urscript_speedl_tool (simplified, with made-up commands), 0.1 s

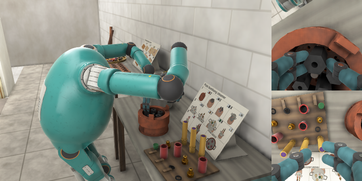R 190 457 1056, 0 100 2, -31 -2 95, 16, tips 0 -17 145, 12 16 147, -12 15 146. L 58 634 1304, -5 99 -15, 22 16 96, 26, tips 0 23 145, 12 -21 147, -12 -21 146. Base. Camera 769, -1 37 93, 100 2 0

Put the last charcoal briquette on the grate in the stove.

right: speedl(in_tool([0.000, 0.000, 0.000, 0.00, 0.00, 0.00]), a=5)
right: rq_move(223)
right: set_thumb([0.000, 0.000, 0.000])
right: set_index([0.000, 0.000, 0.000])
right: set_middle([0.000, 0.000, 0.000])
left: speedl(in_tool([0.000, 0.006, 0.058, 0.00, 0.00, 0.00]), a=5)
left: rq_move(231)
left: set_thumb([0.000, 0.000, 0.000])
left: set_index([0.000, 0.000, 0.000])
left: set_middle([0.000, 0.000, 0.000])
set_base([0.000, 0.000, 0.00])
